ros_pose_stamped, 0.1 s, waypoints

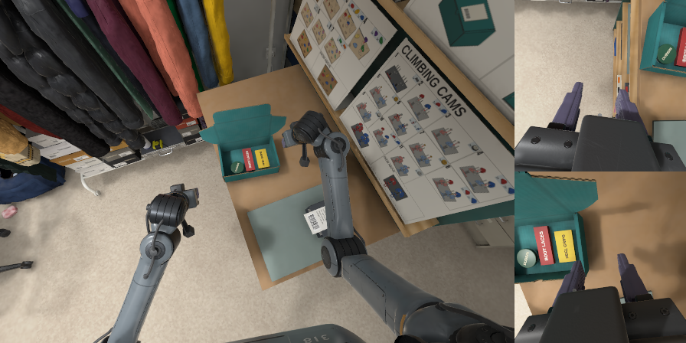R 569 -193 183, 33 1 -94, 12 -99 3, 50. L 426 196 181, 44 5 -90, 4 -100 -4, 50. Base. Head -9 69. Camera 215 -9 854, 36 -5 -93, -15 -99 0
right_pose: {position: {x: 0.5689, y: -0.1926, z: 0.1826}, orientation: {x: 0.984, y: 0.063, z: 0.168, w: 0.004}}
right_gripper: {position: 0.0496}
left_pose: {position: {x: 0.4261, y: 0.1963, z: 0.1811}, orientation: {x: -0.973, y: -0.017, z: -0.227, w: 0.024}}
left_gripper: {position: 0.0496}
base: {forward: 0.0000, left: 0.0000, turn_left: 0.000}
head: {pan: -0.151, tilt: 1.201}

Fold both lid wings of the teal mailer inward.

right_pose: {position: {x: 0.5887, y: -0.1956, z: 0.1926}, orientation: {x: 0.971, y: 0.177, z: 0.158, w: 0.027}}
left_pose: {position: {x: 0.4558, y: 0.1918, z: 0.1911}, orientation: {x: -0.950, y: 0.116, z: -0.282, w: 0.064}}
base: {forward: 0.0001, left: 0.0000, turn_left: 0.000}
head: {pan: -0.150, tilt: 1.200}
